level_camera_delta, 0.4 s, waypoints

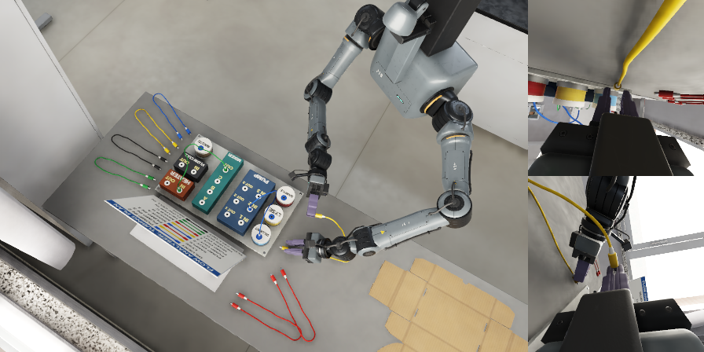R 217 1345 492, -19 0 -98, 0 -100 0, 4. L 152 1459 402, -80 58 17, -21 0 -98, 21. Base. Camera 2249, 4 91 42, 100 -4 0

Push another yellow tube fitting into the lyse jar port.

R500500500500500500496 L496510500500500500500 B500500500
